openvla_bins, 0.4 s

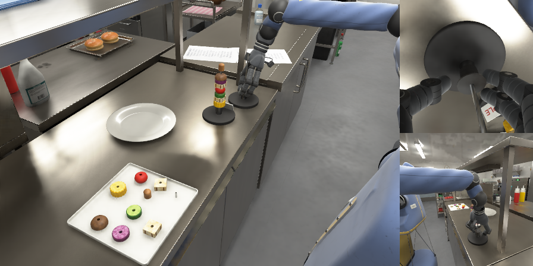R 189 -192 1320, -35 86 37, 14 44 -89, 43, tips 0 -33 176, 15 32 178, -15 32 178. Base. Camera 1552, 1 -81 -59

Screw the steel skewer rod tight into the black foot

135 126 120 158 117 147 72 128 128 128 128 128 128 128 128 128 128 128 128
